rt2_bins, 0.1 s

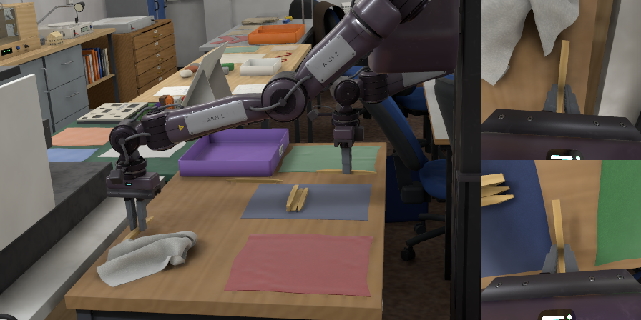R 203 -163 40, 0 0 -100, -9 -100 0, 11. L 651 228 32, 0 0 -100, 100 -10 0, 11. Base. Camera 94 1630 618, 21 -93 -29, -98 -20 -7

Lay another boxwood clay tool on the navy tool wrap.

0 131 132 130 128 128 117 235 124 127 133 128 128 129 235 128 128 128
